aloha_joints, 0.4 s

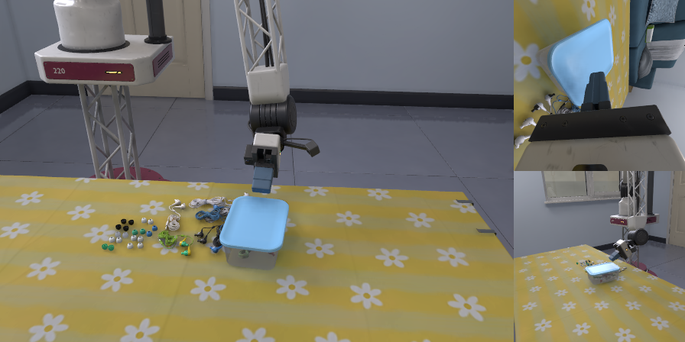R joints -55 30 48 89 70 -55 77, 578 547 109, 86 -11 -50, 50 -7 86, 0. Camera 1315 558 558, -87 -3 -49, -4 100 2
[-0.960, 0.527, 0.846, 1.552, 1.215, -0.954, 1.338, 0.00]

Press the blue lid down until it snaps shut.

[-0.847, 0.543, 0.750, 1.557, 1.299, -0.618, 1.159, 0.00]
